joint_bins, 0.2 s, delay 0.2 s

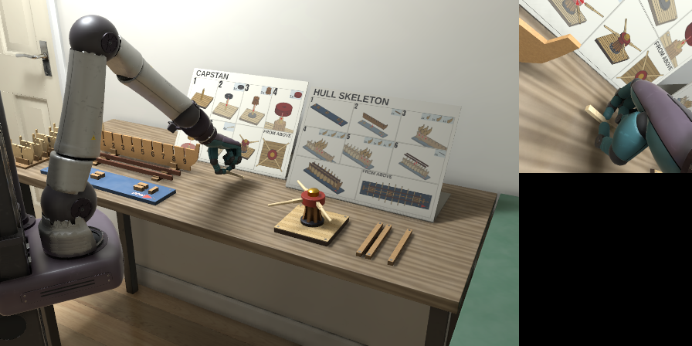R joints -21 18 9 112 -57 20 47, 510 196 835, 12 -23 -97, 90 43 1, 0, tips 18 34 106, 19 54 108, 7 43 67, -10 41 60, -21 40 54. Torso joints 517. Base. Camera 4 -1102 1439, 39 83 -40, 91 -42 -1

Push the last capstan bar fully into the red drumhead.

190 133 172 120 187 129 34 1 128 128 128 128 128 128 128 128 128 128 128 128 128 128 129 128 128 128 128
